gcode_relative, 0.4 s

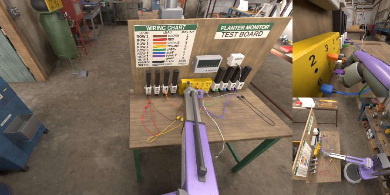R 830 -454 920, 60 -19 -78, -19 -98 9, 0, tips 12 39 122, 16 63 122, 7 32 69, -8 29 63, -17 31 56. Base. Camera 38 154 1692, 72 -14 -67, -19 -98 0

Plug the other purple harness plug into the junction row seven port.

G91 G1 X7.7 Y-0.3 Z-0.5 A-0.2 B0.1 C-0.3 S0.0
